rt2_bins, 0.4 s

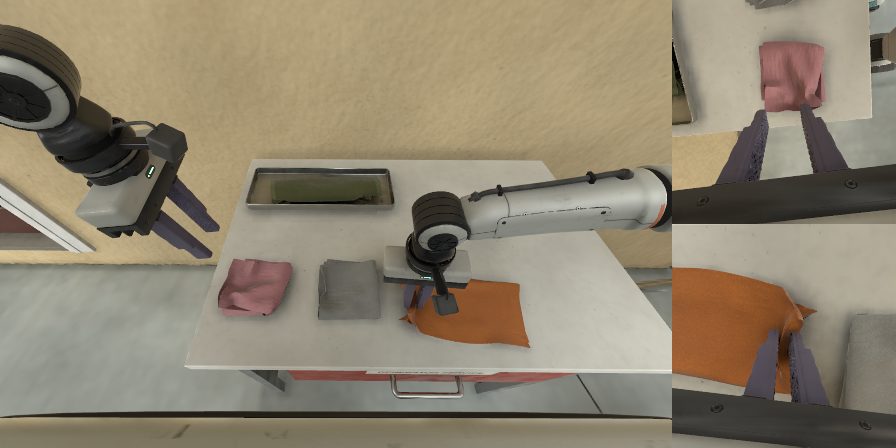R 348 -159 814, -1 -11 -99, 14 98 -11, 13. L 385 214 982, 9 -14 -99, -100 -1 -9, 38. Base. Head 0 52. Camera 145 1 1328, 62 0 -79, 0 -100 0

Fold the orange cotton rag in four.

0 128 127 129 128 128 128 246 128 128 128 128 128 128 178 128 128 128 128 128
